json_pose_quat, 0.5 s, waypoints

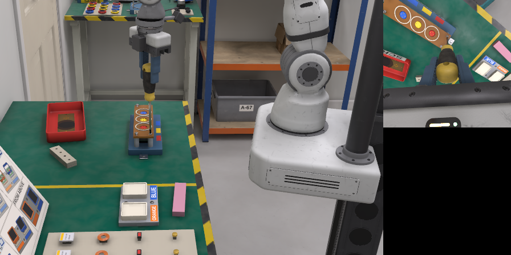R 450 73 228, 1 0 -100, -81 59 -1, 31. Base. Camera 135 1241 691, 15 -88 -45, -98 -19 4
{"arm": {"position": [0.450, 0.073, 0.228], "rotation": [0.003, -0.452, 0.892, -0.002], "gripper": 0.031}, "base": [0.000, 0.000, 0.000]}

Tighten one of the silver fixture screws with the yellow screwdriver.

{"arm": {"position": [0.452, 0.070, 0.225], "rotation": [0.004, 0.114, 0.993, 0.002], "gripper": 0.000}}
